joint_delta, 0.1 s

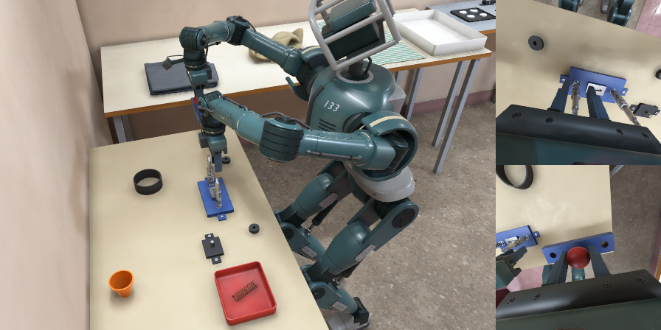R joints 112 50 -88 101 -72 105 -126, 435 -232 996, -1 0 -100, 0 -100 0, 38. L joints 112 7 -106 88 113 -78 75, 431 -33 890, 0 0 -100, 0 100 0, 33. Torso joints 266. Base. Camera 613 945 1691, -21 -74 -63, -96 28 -1

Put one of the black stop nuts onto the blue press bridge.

R501499501499501501500487 L549537507566532495555500 B500500500
